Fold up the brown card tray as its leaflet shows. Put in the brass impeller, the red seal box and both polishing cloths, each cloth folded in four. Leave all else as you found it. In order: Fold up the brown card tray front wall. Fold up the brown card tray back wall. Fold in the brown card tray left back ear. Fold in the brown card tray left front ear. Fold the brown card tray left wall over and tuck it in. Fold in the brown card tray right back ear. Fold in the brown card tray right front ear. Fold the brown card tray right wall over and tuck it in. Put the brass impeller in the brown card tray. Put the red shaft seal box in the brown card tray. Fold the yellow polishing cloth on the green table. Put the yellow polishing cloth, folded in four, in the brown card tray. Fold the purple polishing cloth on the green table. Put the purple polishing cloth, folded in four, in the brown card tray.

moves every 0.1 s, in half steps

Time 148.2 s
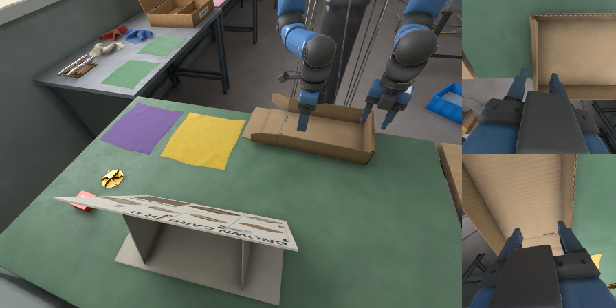C550 R549625386500600500464500407074e546580465 L599622375501600501417500556048e641581440

R472482490502500499496 L487500499500534500500
R463494489 L486500500500534500505
R458500488500500500496 L486500500500536500500
R457500486 L486500500500536500505
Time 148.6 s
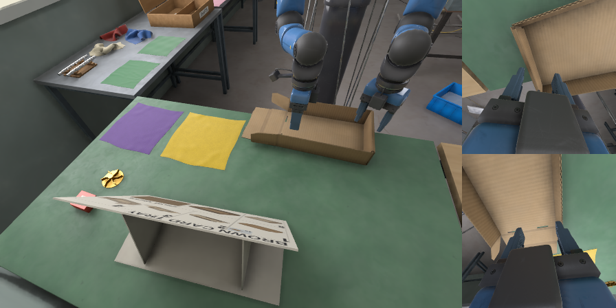C550 R541623384500600500464500407066e545579462 L596622375501600501435500576058e640581439

R457500486500500500496 L487500499500534500500
R458502488 L487500499500534500505
R458500488498500501496 L487498502501534502500
R457500486 L487500502501534502505
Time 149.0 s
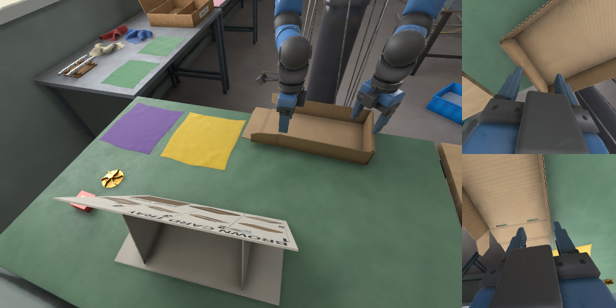C550 R532623381500600500464500407058e542578459 L593622375501600501457500590068e638580437

R457500486501500502496 L486502500500534500500
R457500486 L483504500500534500505
R458500488500500500496 L483506500500534500500
R457500486 L483506500500534500504
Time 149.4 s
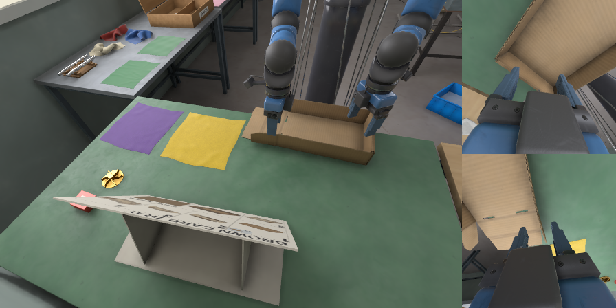C550 R523623378500600501464501407050e539576454 L589623375502600501482500598078e637580436

R457500486500500500496 L484506501500534500500
R459502489 L482506502500534500505
R464506490498500501496 L481506501498536501500
R473516492 L483506500498536501504
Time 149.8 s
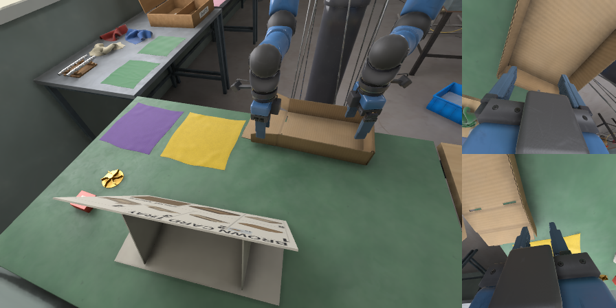C550 R514623375500600500464500407042e536575451 L585624375502600500509500600087e635580435

R484528494500500500496 L483506500500534500500
R496538498 L483510500500532500500
R500544500500500500496 L487526502500526500500
R501544502 L491544501500518500500
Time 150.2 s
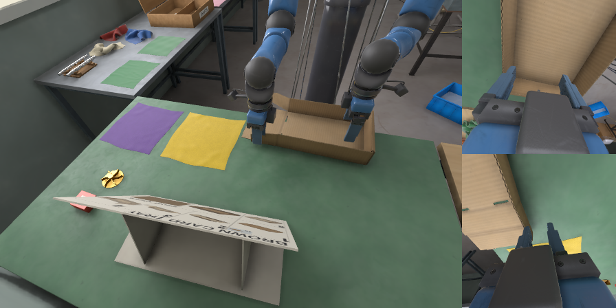C550 R511631374500600500464500407034e535574450 L582627375502600499532500595091e634579434

R502546503500500500496 L496560501500510500500
R500538500 L499566498
R500528500498500501496 L500556500
R503524501 L500542500
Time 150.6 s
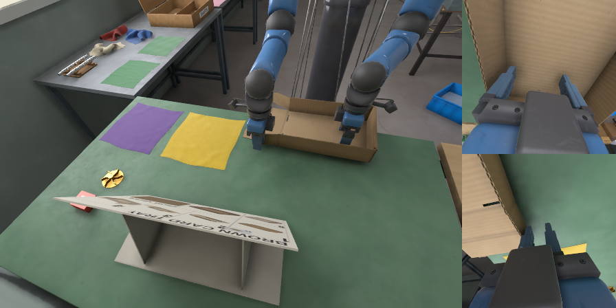C550 R511638374500600500464500407026e535574450 L581640375502600499536500593091e634579435

R502522503501502502496 L500524500
hold
R500498500500500500496
L500500500500500500503
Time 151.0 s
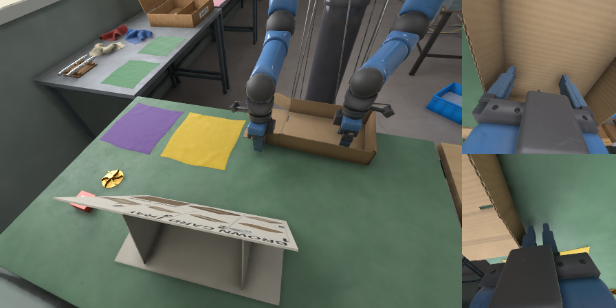C550 R512641374500600501464500407018e535574450 L581643375501600499536500593091e634579435

R500498500500500500496
L500504500
R500500500500500500496 L500508500
L501514502
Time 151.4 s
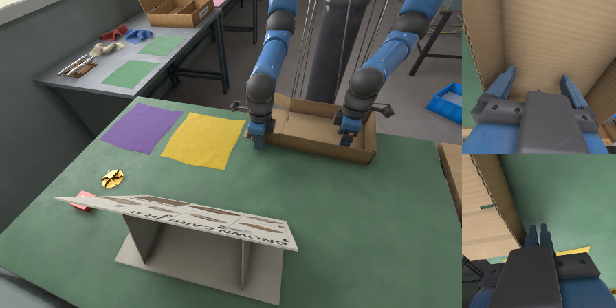C550 R512640374500600500464500407010e535574450 L581643375501600499536500593094e634579435

R499500498500500500497 L501518502
L501520502
R499502498500500500497 L501522502
hold
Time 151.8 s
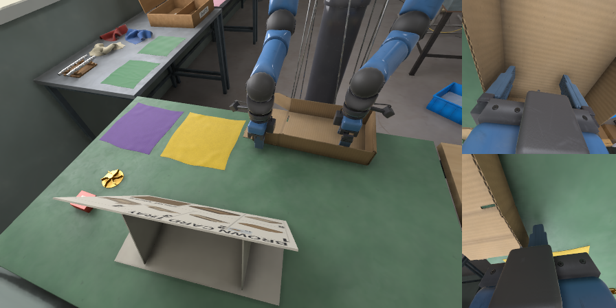C550 R512640374500600500464500407000e535574450 L581644375501600499536500593094e633579434

hold
hold
R502500506 L501524502
R507500517
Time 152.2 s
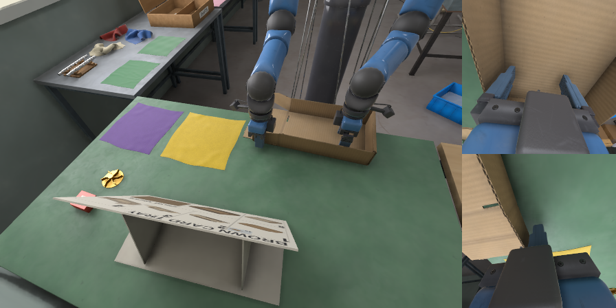C550 R512640376500600500464500407000e535575451 L581644375501600499536500593094e633579434

R507502524499502498500
R503502527
R503502527
R507502529
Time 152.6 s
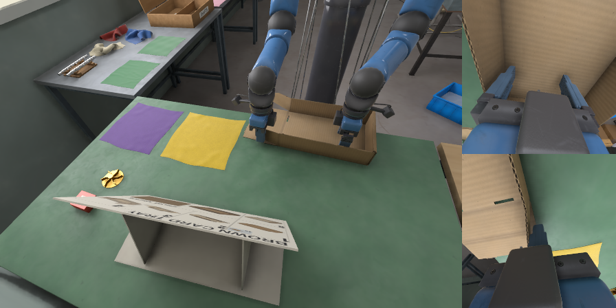C550 R514640382500600499463499407000e537577457 L581644375501600499536500593094e633579434

R513502530
R518502531
R527502530
R535502527
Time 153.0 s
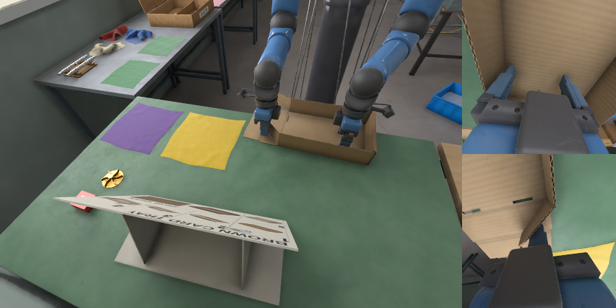C550 R519640389500600499463499407000e540579465 L581644375501600499536500593094e633579434

R542502520
R547502512
R548504504
R548504496
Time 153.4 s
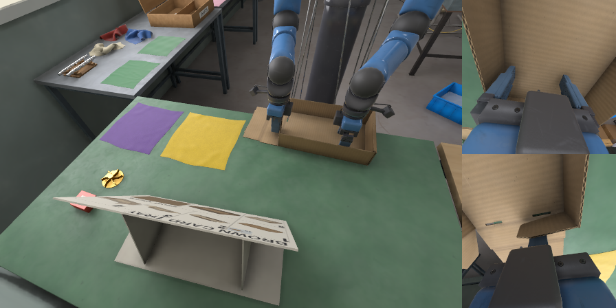C550 R529640392500600499463499407000e543581471 L581644375501600499536500593094e633579434

R544504490
R539504483
R538504477
R534504472
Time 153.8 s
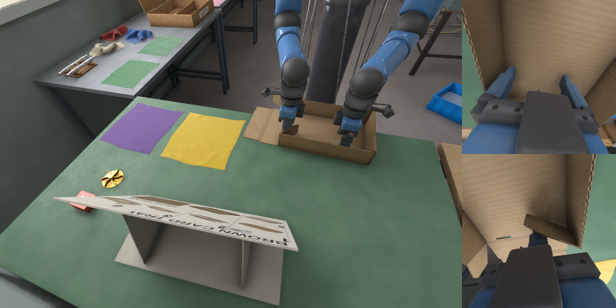C550 R538641389500600499463499407000e544580469 L581644375501600499536500593094e633579434

R529504468
R523504465
R515504466
R510502469
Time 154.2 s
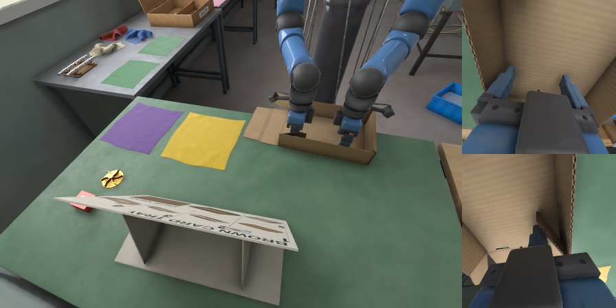C550 R543641383500600500463500407000e545579463 L581644375501600499536500593094e633579434

R505500475
R502500482
R499502488
R498502497
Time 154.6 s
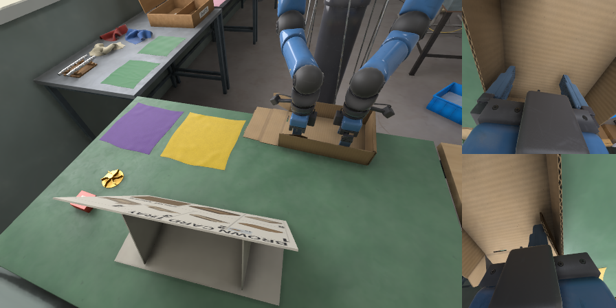C550 R544641380500600499463500407000e545578459 L581644375501600499536500593094e633579434

R493502512
R489502527
R480502535
R471500539
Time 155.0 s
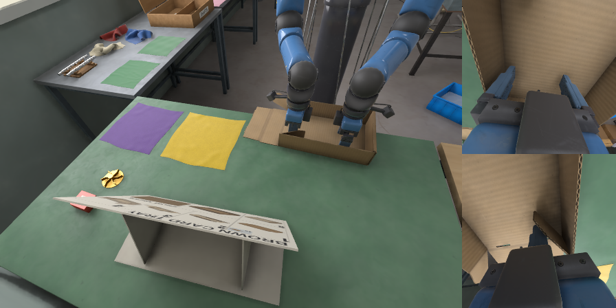C550 R541641386500600499463499407000e545580465 L581644375501600499536500593094e633579434

R463498535
R457500526
R455500516
R452500508
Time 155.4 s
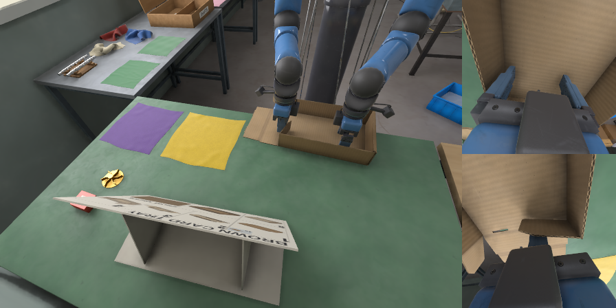C550 R532640392501600499463499407000e544581471 L581644375501600499536500593094e633579434

R444500499
R439502493
R458502492
hold
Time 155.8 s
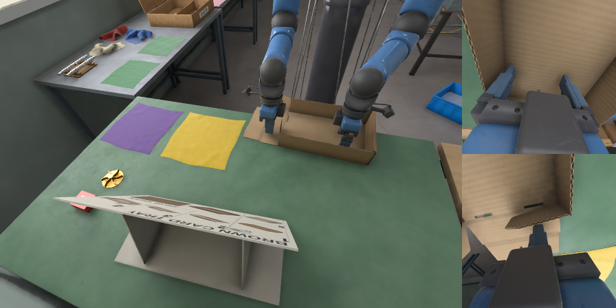C550 R522640391501600499463500407000e542580469 L581644375501600499536500593094e633579434

hold
hold
hold
R498502497
R497504495
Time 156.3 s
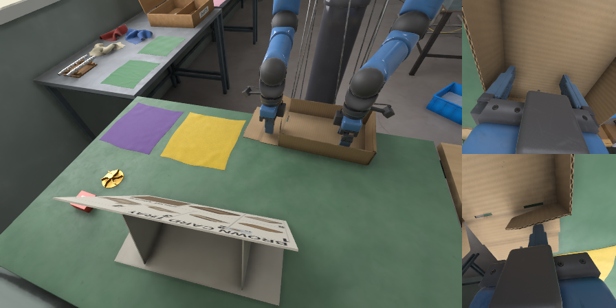C550 R522640391500600499463500407000e542580469 L581644375501600499536500593094e633579434

hold
hold
hold
R497484502
R494464509
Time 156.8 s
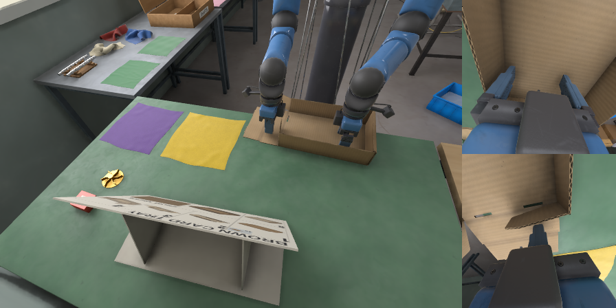C550 R522639392500600499463500407000e542580469 L581644375501600499536500593094e633579434

R496450522
R501444533
R510446551
R523454562
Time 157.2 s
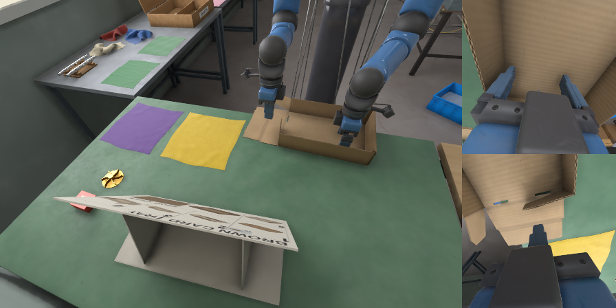C550 R522627400500600499463499407000e543581476 L581644375501600499536500593094e633579434

R538474571
R550492577
R554502580
R555504578
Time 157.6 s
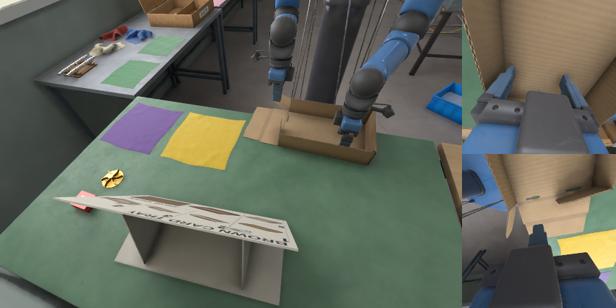C550 R532623417500600499463499407000e548581493 L581644375501600499536500593094e633579434

R554504577
R552504576
R545516566
R536534550
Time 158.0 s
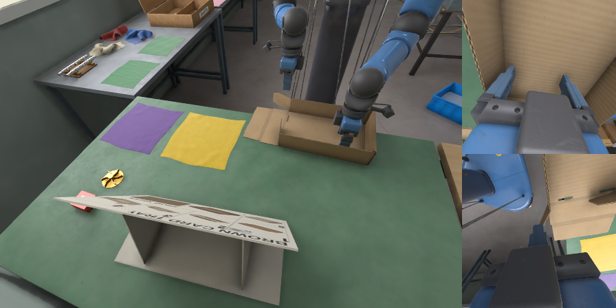C550 R544624434500600499463499407000e547577513 L581644375501600499536500593094e633579434

R521554527
R504570507
R498564497502500499500
R498548497
